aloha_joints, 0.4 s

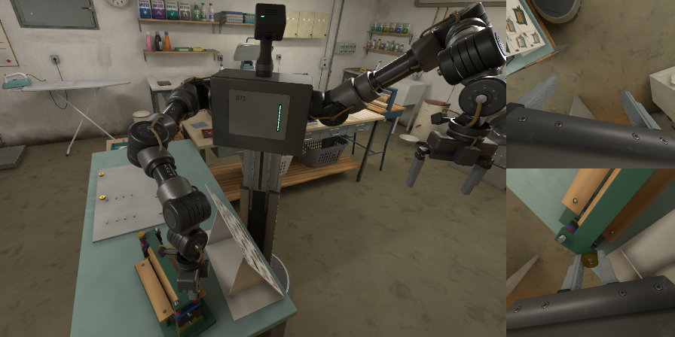R joints 85 1 -110 59 -71 6 49, 599 -74 1007, 0 0 -100, -98 -19 0, 25. L joints -17 135 18 106 -71 40 127, 427 486 1355, 0 0 -100, 0 100 0, 110. Torso joints 921. Base. Camera 980 140 1668, -84 -14 -52, -20 98 5
[-0.294, 2.363, 0.312, 1.842, -1.240, 0.692, 2.210, 1.00, 1.490, 0.025, -1.913, 1.031, -1.231, 0.105, 0.848, 0.23, 0.921, 0.000, 0.000, 0.000]

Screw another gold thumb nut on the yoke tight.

[-0.294, 2.364, 0.312, 1.841, -1.241, 0.693, 2.210, 1.00, 1.480, 0.029, -1.883, 1.024, -1.252, 0.082, 1.845, 0.09, 0.920, 0.000, 0.000, 0.000]
